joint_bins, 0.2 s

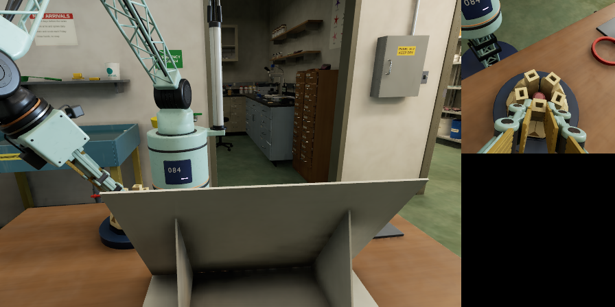R joints 18 44 100 16 67 -163, 652 -112 126, -39 39 -83, 71 71 0, 19. Torso joints 155. Camera 1265 103 399, -95 12 -29, 13 99 -2

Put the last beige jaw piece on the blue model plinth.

128 130 129 129 125 128 12 128
